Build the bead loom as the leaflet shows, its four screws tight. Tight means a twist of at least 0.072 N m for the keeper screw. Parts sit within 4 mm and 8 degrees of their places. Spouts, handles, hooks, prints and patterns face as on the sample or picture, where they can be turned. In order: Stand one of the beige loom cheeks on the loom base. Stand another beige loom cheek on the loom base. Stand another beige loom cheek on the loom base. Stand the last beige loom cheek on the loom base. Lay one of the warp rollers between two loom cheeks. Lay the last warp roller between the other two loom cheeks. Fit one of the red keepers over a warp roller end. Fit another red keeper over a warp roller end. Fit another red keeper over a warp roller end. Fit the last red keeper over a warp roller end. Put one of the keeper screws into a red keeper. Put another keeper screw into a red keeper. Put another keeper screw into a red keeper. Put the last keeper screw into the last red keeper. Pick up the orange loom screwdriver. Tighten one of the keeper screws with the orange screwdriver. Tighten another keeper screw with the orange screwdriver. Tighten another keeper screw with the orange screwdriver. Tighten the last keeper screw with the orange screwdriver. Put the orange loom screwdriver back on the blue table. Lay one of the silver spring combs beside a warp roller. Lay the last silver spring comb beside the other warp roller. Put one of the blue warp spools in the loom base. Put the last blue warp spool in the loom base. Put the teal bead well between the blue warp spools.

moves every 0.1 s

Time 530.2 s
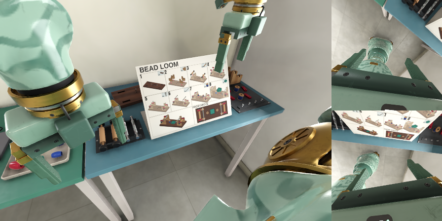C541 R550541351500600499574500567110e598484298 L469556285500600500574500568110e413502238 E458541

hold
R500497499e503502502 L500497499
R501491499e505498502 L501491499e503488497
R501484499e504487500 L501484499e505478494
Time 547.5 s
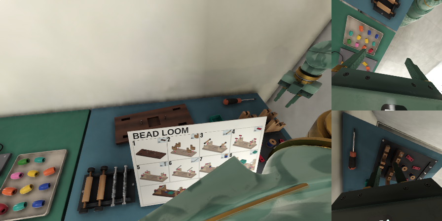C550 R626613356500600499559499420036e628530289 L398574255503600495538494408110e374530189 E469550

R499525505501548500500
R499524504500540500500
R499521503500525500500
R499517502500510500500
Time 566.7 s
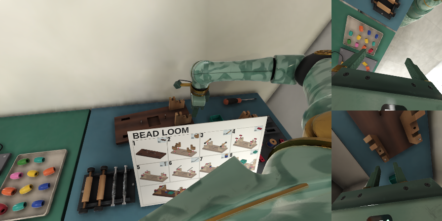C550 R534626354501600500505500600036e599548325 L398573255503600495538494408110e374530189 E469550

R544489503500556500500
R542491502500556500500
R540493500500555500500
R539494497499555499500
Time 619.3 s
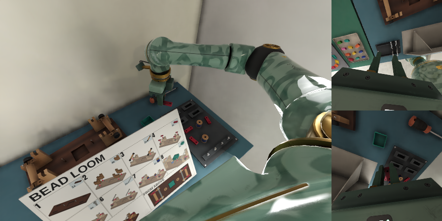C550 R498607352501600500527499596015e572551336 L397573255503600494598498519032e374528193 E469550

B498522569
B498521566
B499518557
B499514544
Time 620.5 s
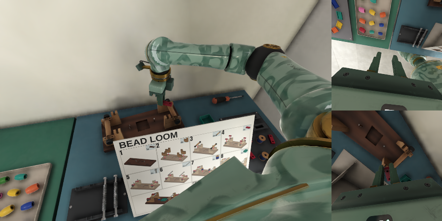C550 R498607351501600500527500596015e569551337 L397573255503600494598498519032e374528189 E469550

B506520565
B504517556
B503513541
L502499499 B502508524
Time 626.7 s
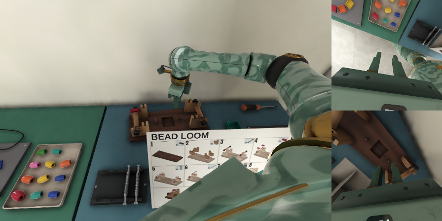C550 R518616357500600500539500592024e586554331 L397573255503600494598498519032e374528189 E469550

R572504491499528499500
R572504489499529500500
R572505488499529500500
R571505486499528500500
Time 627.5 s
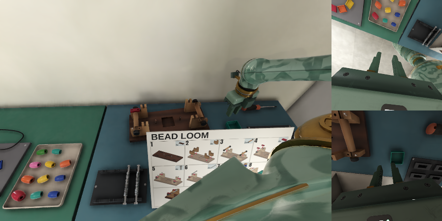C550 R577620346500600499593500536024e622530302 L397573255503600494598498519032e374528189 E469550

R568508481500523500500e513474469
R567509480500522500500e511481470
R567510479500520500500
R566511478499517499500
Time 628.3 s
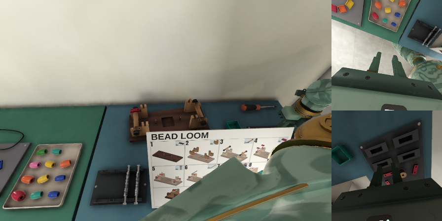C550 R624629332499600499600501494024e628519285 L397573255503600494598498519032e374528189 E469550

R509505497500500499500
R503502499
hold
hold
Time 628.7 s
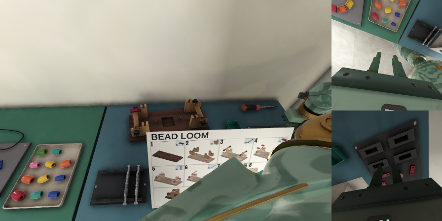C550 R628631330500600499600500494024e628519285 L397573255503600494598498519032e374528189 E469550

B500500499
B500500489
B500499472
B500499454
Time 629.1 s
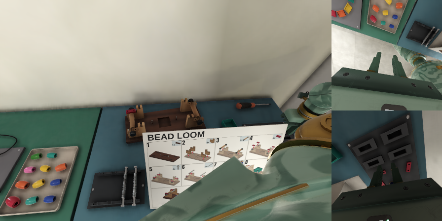C550 R628631330500600499600500494024e627519287 L397573255503600495598498519032e375528187 E469550

B500498445
B500498446
B500499457
B499500475
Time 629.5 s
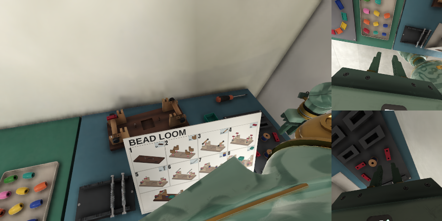C550 R628631330500600499600500494024e627519286 L397573255503600494598498519032e374528188 E469550

hold
hold
hold
hold
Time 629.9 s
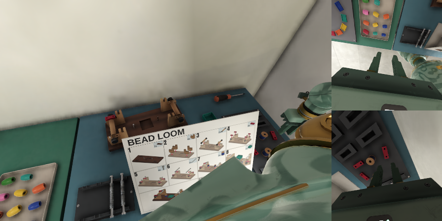C550 R628631330500600499600500494024e628519285 L397573255503600494598498519032e374528189 E469550

hold
hold
R500510500
R501519501
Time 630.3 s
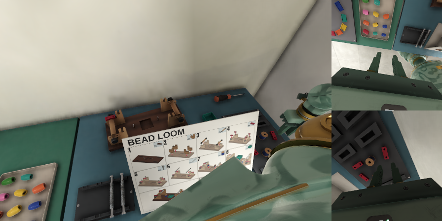C550 R628634330500600499600500494024e628520286 L397573255503600495598498519032e374528189 E469550

R501522501
R501517500
R500509500
hold
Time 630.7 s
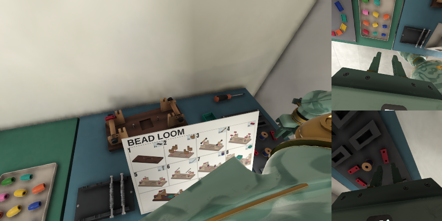C550 R628640331500600499600500494024e627524290 L397573255503600494598498519032e374528189 E469550

hold
hold
R500506499
R500512499
R500516499
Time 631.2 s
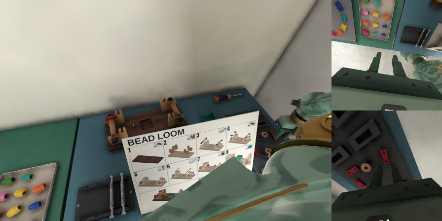C550 R628641330500600499600500494024e627526292 L397573255503600494598498519032e374528189 E469550

R501516500
R500513500
R500507500
R500503500501500500500
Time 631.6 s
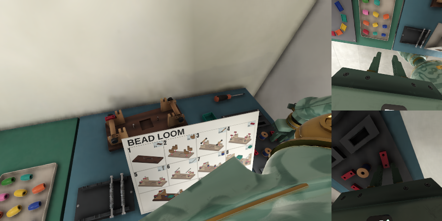C550 R628647330500600499600500494024e625529295 L397573255503600494598498519032e374528189 E469550

hold
hold
hold
R500499500500500500476
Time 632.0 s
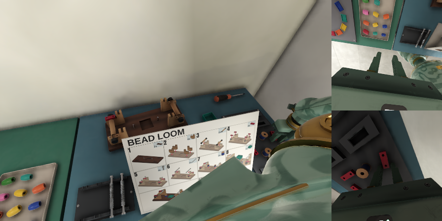C550 R628648331500600500600500494024e625529295 L397573255503600494598498519032e374528189 E469550

hold
hold
R500500499
R500494500
R499482501
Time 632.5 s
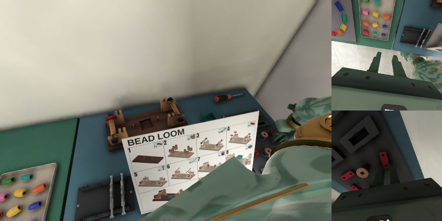C550 R628647331500600500600500494015e626529294 L397573255503600494598498519032e374528189 E469550

R491469507500495500500
R478458515500487500500
R464457525500478500500
R453464532500472500500e500500500
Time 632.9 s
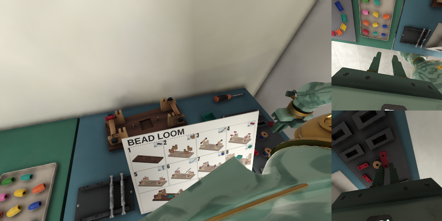C550 R622634335500600500600500506015e627522290 L397573255503600494598498519032e374528189 E469550

R446475537500468500500
R442483538500465501500
R439489536499463501500
R437492535500462500500
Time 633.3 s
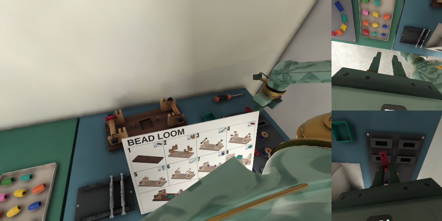C550 R597623351499600499582501557015e624528298 L397573255503600494598498519032e374528189 E469550

R436494533501461500500
R436495530501460500500
R435496528500461500500
R433497525500462500500
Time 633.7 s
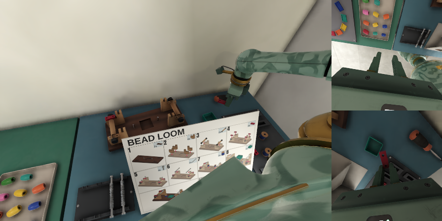C550 R570621364500600499538501592015e614540313 L397573255503600494598498519032e374528189 E469550

R432499523501463500500e460522536
R432499520501464500500
R432499518501467500500
R431502516500471501500
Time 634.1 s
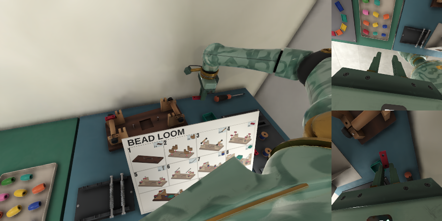C550 R542621373500600499487501599015e595549327 L397573255503600494598498519032e374528189 E469550

R435505514500477501500
R443508511501485500500
R458510507501493500500
R474512503
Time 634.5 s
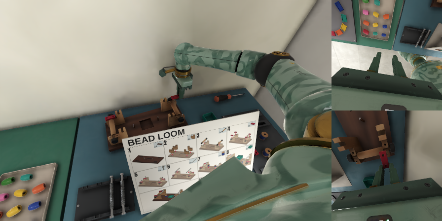C550 R518623377501600499463501593015e574555335 L397573255503600494598498519032e374528189 E469550

R488510501501500501500
hold
hold
hold
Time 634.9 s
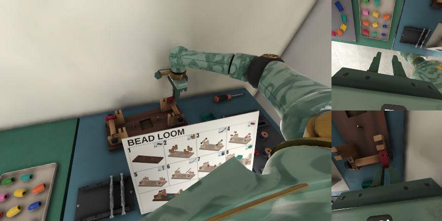C550 R514626378500600500462500593015e571557335 L397573255503600494598498519032e374528189 E469550

hold
R500501500
R500503499
R501505498
R501505499
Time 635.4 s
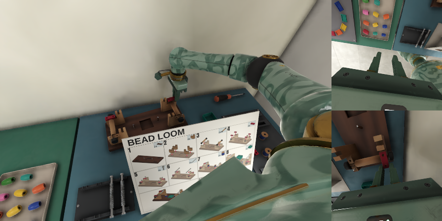C550 R514627378500600500463500593015e571557335 L397573255503600494598498519032e374528189 E469550

R501505500
R500505500
R500505499
R500505499
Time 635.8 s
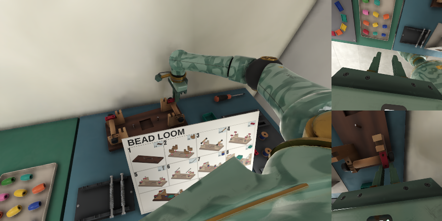C550 R515629378500600500463500593015e571558334 L397573255503600494598498519032e374528189 E469550

R500504500
R500502500
hold
hold
R500500500
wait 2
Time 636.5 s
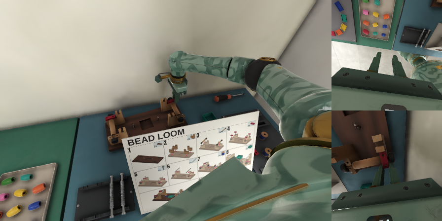C550 R514630378500600500463500593015e570559334 L397573255503600494598498519032e374528189 E469550

hold
R500500500500500500510
R500500500500500500509
hold
hold
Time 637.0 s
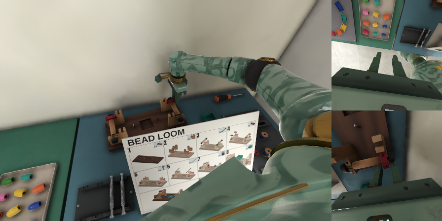C550 R514630378500600500463500593024e570559334 L397573255503600494598498519032e374528189 E469550

R501498499
R502491499
R506484497
R520485490500501500500
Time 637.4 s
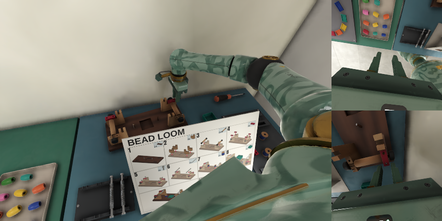C550 R515628377500600500463500593024e572557334 L397573255503600494598498519032e374528189 E469550

R538491482
R554497474499502500500
R562502469499502500500
R565505467499503500500
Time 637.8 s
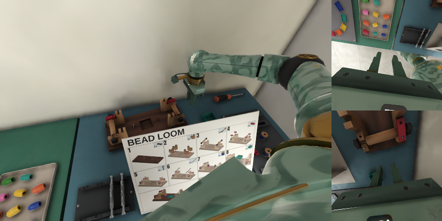C550 R535625368500600500465500594024e593553328 L397573255503600494598498519032e374528189 E469550

R566506467499503499500
R567507467499503499500
R567508467500503500500
R566509467500503500500
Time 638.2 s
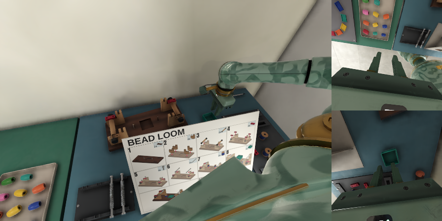C550 R559628356500600499469501595024e613542313 L397573255503600494598498519032e374528189 E469550

R565510468499503500500
R564511468499503499500
R563512469499503499500
R557513472500502500500e511478478
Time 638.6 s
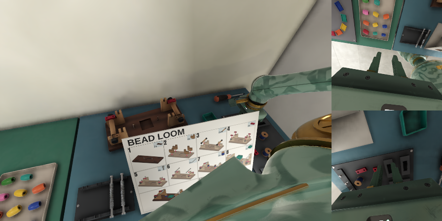C550 R589633341501600499474501597024e623529301 L397573255503600494598498519032e374528189 E469550

R549513476500502500500e508486482
R534512483
R520510490
R509505496
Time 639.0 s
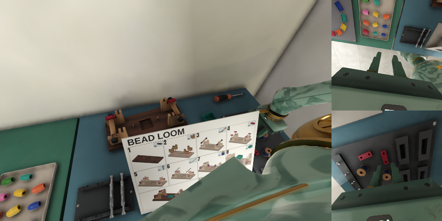C550 R605638334500600499476501597024e625525296 L397572254503600494598498519032e374528189 E469550

hold
hold
hold
hold
R500500500
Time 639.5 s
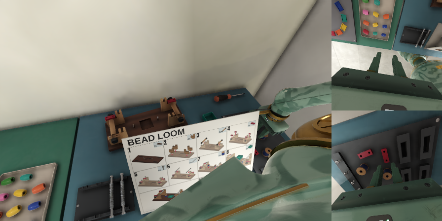C550 R605639334500600499476501597024e625525296 L397572254503600494598498519032e374528189 E469550

R500504500
R500510500
R500515501500499501500
R500518501
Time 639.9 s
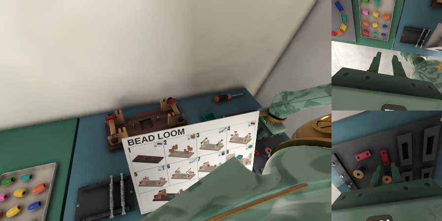C550 R605643334500600499475501597024e624528298 L397572254503600494598498519032e374528189 E469550

R500516500
R500510500
R500504500
R500501500
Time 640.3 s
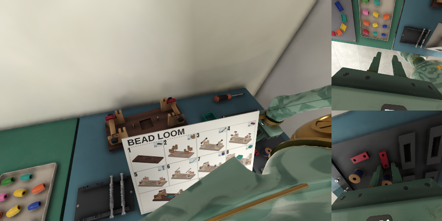C550 R605647334500600499475501597024e623531300 L397572254503600494598498519032e374528189 E469550

hold
hold
R500500500500500500476
hold
hold
